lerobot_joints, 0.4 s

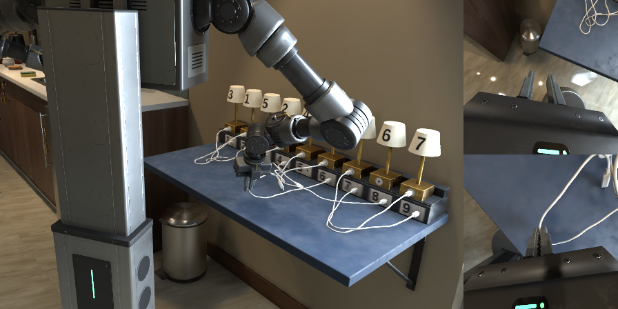R joints 8 50 -56 118 -33 -53 71, 331 -250 53, 33 19 -93, 50 -87 0, 3. L joints 30 73 -66 130 -29 -41 89, 411 332 199, 53 -22 -82, -39 -92 0, 25. Torso joints 923. Base. Camera -891 -546 604, 91 26 -33, 29 -96 3
{"right_j1.pos": 8.3, "right_j2.pos": 50.2, "right_j3.pos": -55.7, "right_j4.pos": 117.5, "right_j5.pos": -33.1, "right_j6.pos": -53.0, "right_j7.pos": 70.6, "right_grip.pos": 3, "left_j1.pos": 30.5, "left_j2.pos": 72.6, "left_j3.pos": -66.2, "left_j4.pos": 130.1, "left_j5.pos": -29.2, "left_j6.pos": -41.0, "left_j7.pos": 88.7, "left_grip.pos": 23, "t1.pos": 922.9, "forward.pos": 0.0, "left.pos": 0.0, "turn_left.pos": 0.0}

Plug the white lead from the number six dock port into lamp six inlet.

{"right_j1.pos": 3.6, "right_j2.pos": 57.0, "right_j3.pos": -56.1, "right_j4.pos": 119.2, "right_j5.pos": -26.4, "right_j6.pos": -46.1, "right_j7.pos": 59.8, "right_grip.pos": 0, "left_j1.pos": 30.4, "left_j2.pos": 72.7, "left_j3.pos": -66.2, "left_j4.pos": 130.2, "left_j5.pos": -29.1, "left_j6.pos": -41.1, "left_j7.pos": 88.7, "left_grip.pos": 23, "t1.pos": 922.9, "forward.pos": 0.1, "left.pos": 0.0, "turn_left.pos": 0.0}
